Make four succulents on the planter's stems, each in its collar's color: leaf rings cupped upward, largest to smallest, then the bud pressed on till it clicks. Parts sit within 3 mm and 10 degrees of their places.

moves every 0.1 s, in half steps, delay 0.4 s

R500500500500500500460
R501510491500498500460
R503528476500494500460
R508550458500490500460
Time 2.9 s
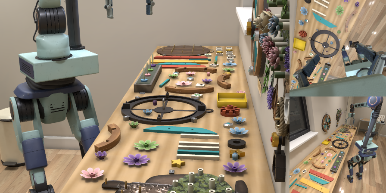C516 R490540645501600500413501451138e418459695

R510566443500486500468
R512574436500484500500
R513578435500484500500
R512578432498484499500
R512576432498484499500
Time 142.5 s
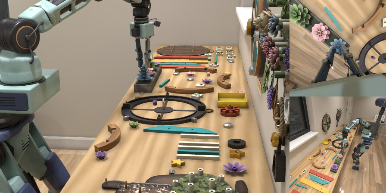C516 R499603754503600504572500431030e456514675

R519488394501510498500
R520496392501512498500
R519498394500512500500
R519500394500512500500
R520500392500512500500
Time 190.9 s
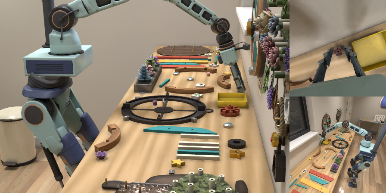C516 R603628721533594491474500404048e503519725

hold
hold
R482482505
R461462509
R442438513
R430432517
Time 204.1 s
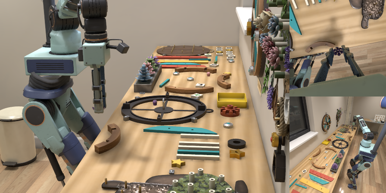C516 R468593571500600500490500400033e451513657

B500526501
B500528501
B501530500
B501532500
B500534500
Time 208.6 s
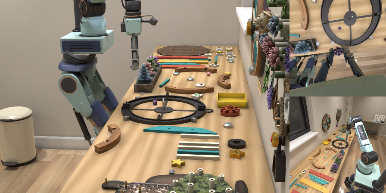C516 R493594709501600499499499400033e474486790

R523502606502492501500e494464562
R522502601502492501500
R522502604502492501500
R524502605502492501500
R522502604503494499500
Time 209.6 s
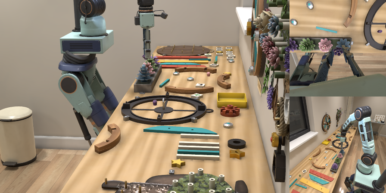C516 R505595766501600499513499401033e467466823

R523502606500492500500
R523502606503492499500
R522502604503492499500
R522502601502494501500
R522502596502494501500
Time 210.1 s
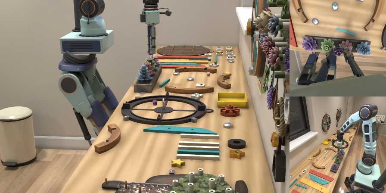C516 R511595795500600499520499402033e461462834

R518502577503494499500
R511502550501496498500
R506500525
hold
R500500500
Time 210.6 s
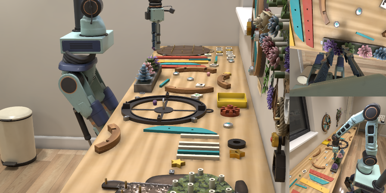C516 R516596822500600499527499404033e459462840

hold
R497502501
R481512504
R464522508
R472522506
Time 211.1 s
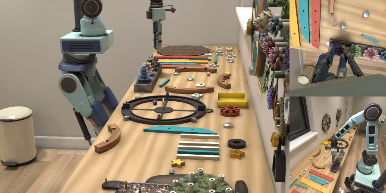C516 R517596826501600500528499404033e459462840

R492518502
R500514500
R500512500
R500512500
R501512498
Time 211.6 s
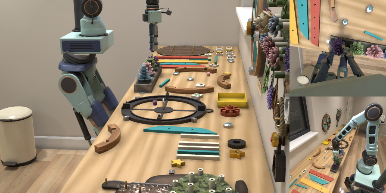C516 R512600828501600500528499404033e459462840

R500508500
hold
hold
hold
R500512500
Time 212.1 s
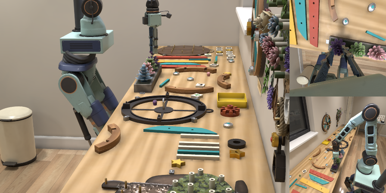C516 R512604828501600500528500404033e462462840

R500524500
R500520500
R500508500500500500511
hold
hold
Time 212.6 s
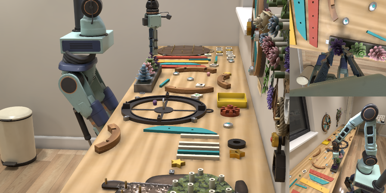C516 R512606828501600500528500404033e464463840

hold
hold
hold
R500474500
R507448497500500500484
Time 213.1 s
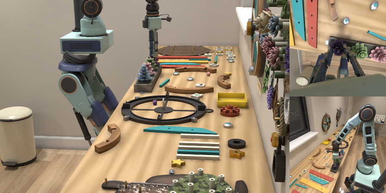C516 R512607828501600500528499404044e465464840

R538446488500502500500
R576462477502504501500
R600490468501508503500
R606510467500512500500e589536501
R610522468500514500500
R607524468498514499500
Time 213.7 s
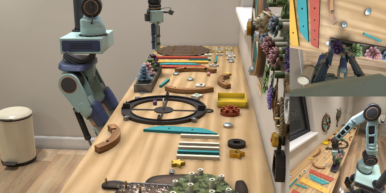C516 R521597825501600500526500404028e462463840

R608526466499514497500
R607524468499512497500
R608526466499512497500
R606530467499514497500
R599540470499512497500
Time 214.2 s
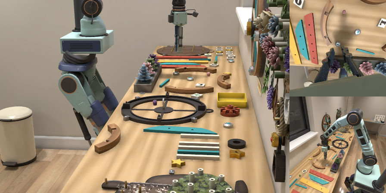C516 R549602817499600500514500401028e487475839

R588552473499510497500
R562560480
R534558488
R514534497
R504512500
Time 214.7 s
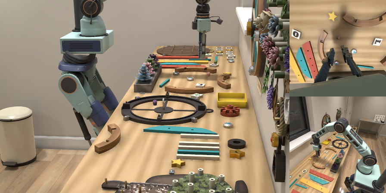C516 R577612809499600500504500400028e507495834

hold
hold
R501516503
R502534504
R502540504
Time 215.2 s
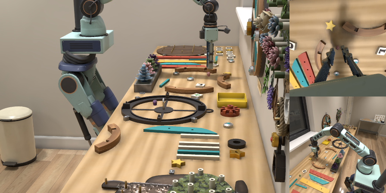C516 R581620807500600500503500400028e512502833

R502534501
R500522500
R500510500
R498504499
hold
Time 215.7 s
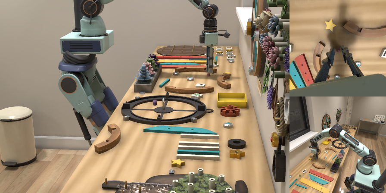C516 R581627808500600500503500400028e514506832

R500500500
R500500500500500500481
hold
R500500500
hold
hold
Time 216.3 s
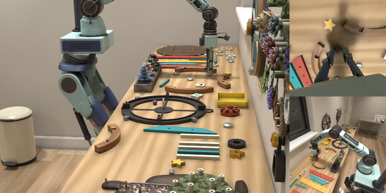C516 R581629808500600500503500400028e514507832

hold
hold
hold
R500474500
R498444499
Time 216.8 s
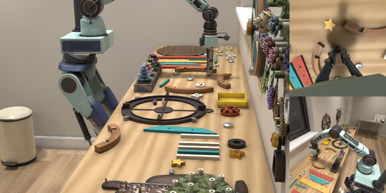C516 R581629808500600500503500400016e514507832

R485418493
R468410487e460438508
R441422477502502501500
R418442470502506501500
R404464461501508503500
R399476458501508503500
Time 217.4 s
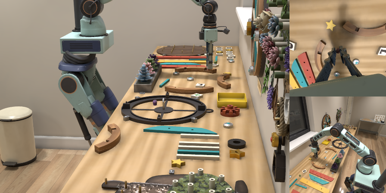C516 R579616807501600500503500400016e508496833

R398484460499508502500
R398484460499508502500
R398484460501506503500
R399486458501506503500
R399486458499508502500
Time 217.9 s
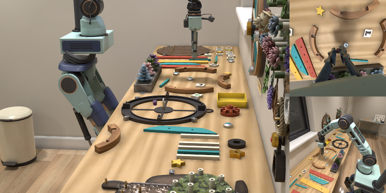C516 R556604797501600500497500400016e492479830

R400484461500508500500
R401484462502508501500
R406486462501508503500
R425490469
R446492478499504502500
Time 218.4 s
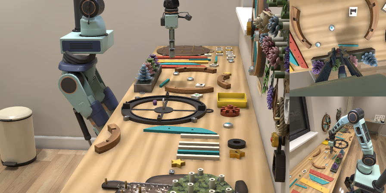C516 R528599786501600500490500400016e475469827

R472496487
hold
hold
hold
R488512500
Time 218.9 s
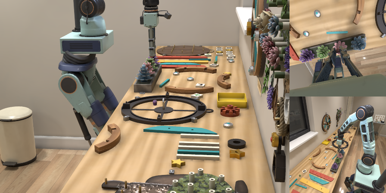C516 R508596777501600500485500401016e466465826

R478524501
R485524502
R494518501
R500514500
R500514500
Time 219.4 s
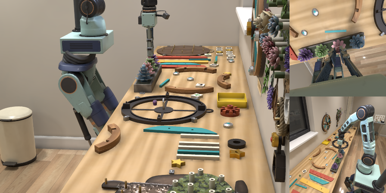C516 R506598777501600500485500401016e466466825

R500512500
R500510500
hold
hold
hold
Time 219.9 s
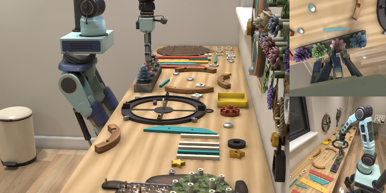C516 R505603777500600500485500401016e469467823

R500506500
R502510501
R502512501
R502512501
hold
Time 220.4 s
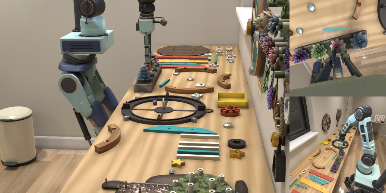C516 R505604777500600500485500401016e469467823

hold
R502506501
R502500501
R502498501
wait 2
R500500500
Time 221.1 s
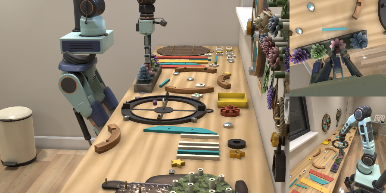C516 R505604777500600500485500401016e470467823

hold
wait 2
R500500500500500500514
hold
hold
R500500500
